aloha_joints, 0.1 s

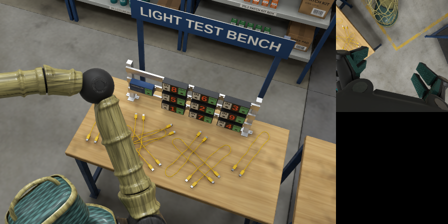R joints 129 -1 100 83 128 102 -89, 492 287 1587, 0 0 -100, 0 100 0, 112. Torso joints 819. Base. Camera -226 -156 2591, 50 -20 -84, -32 -95 3
[2.253, -0.012, 1.743, 1.445, 2.241, 1.776, -1.551, 1.00, 0.819, 0.000, 0.000, 0.000]

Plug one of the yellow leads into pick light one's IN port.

[2.255, -0.012, 1.745, 1.447, 2.243, 1.775, -1.548, 1.00, 0.820, 0.040, 0.000, -0.001]
